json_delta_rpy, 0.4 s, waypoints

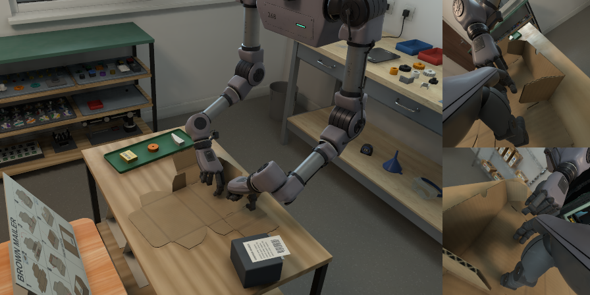R 335 -41 798, 16 1 -99, 6 100 2, 71, tips 15 3 124, 24 89 126, 5 89 125, -11 41 65, -27 37 58. L 318 101 808, 0 -7 -100, -5 100 -7, 30, tips 15 -16 108, 24 -77 110, 5 -43 74, -11 -40 66, -27 -38 59. Base. Camera 1105 878 1742, -56 -63 -54, -77 64 4

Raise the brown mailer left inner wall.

{"right": {"position": {"x": -6.9, "y": -1.2, "z": -15.1}, "rotation": {"roll": 0.3, "pitch": 0.4, "yaw": 1.0}, "grip": 0.71, "thumb": {"thumb_x": 0.7, "thumb_y": 2.8, "thumb_z": 0.6}, "index": {"index_x": 0.0, "index_y": -0.3, "index_z": 0.3}, "middle": {"middle_x": 0.0, "middle_y": 0.2, "middle_z": 0.0}, "ring": {"ring_x": 0.0, "ring_y": 0.0, "ring_z": 0.1}, "little": {"little_x": -0.2, "little_y": -0.1, "little_z": 0.0}}, "left": {"position": {"x": 27.3, "y": 31.8, "z": 5.8}, "rotation": {"roll": -1.3, "pitch": -0.2, "yaw": 3.7}, "thumb": {"thumb_x": -0.1, "thumb_y": 0.0, "thumb_z": -0.1}, "index": {"index_x": 0.2, "index_y": -0.1, "index_z": 0.0}, "middle": {"middle_x": 0.0, "middle_y": 0.0, "middle_z": 0.1}, "ring": {"ring_x": -0.1, "ring_y": 0.1, "ring_z": 0.0}, "little": {"little_x": -0.1, "little_y": 0.0, "little_z": 0.1}}}
